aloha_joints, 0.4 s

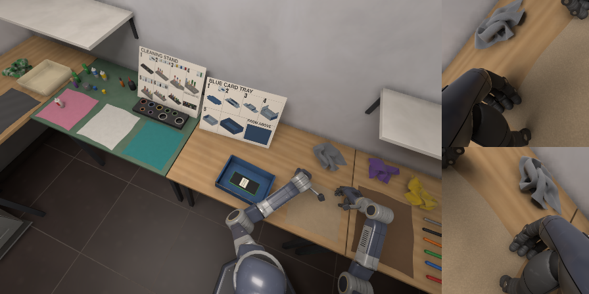R joints -1 27 0 86 11 -78 -16, 570 -150 15, -1 0 -100, 95 32 -1, 37, tips 15 21 124, 21 72 125, 4 73 125, -12 74 121, -27 75 109. L joints 17 39 -50 82 22 -72 14, 570 54 15, -1 1 -100, -93 37 1, 37, tips 15 -20 125, 21 -72 125, 4 -72 125, -13 -73 122, -28 -76 109. Torso joints 500. Base. Camera 61 334 1004, 48 15 -86, 37 -93 5
[0.304, 0.688, -0.879, 1.429, 0.380, -1.252, 0.244, 0.38, 0.015, -0.020, 0.125, 0.021, -0.072, 0.125, 0.004, -0.072, 0.125, -0.013, -0.073, 0.122, -0.028, -0.076, 0.109, -0.020, 0.480, -0.006, 1.503, 0.185, -1.368, -0.275, 0.38, 0.015, 0.021, 0.124, 0.021, 0.072, 0.125, 0.004, 0.073, 0.125, -0.012, 0.074, 0.121, -0.027, 0.075, 0.109, 0.500, 0.000, 0.000, 0.000]

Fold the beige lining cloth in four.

[0.298, 0.683, -0.882, 1.403, 0.381, -1.239, 0.242, 0.41, 0.015, -0.020, 0.124, 0.021, -0.075, 0.126, 0.005, -0.075, 0.126, -0.013, -0.073, 0.122, -0.028, -0.076, 0.109, -0.021, 0.481, -0.007, 1.481, 0.184, -1.359, -0.277, 0.41, 0.016, 0.020, 0.124, 0.021, 0.075, 0.126, 0.004, 0.074, 0.126, -0.012, 0.074, 0.121, -0.028, 0.075, 0.110, 0.499, 0.000, 0.000, 0.000]
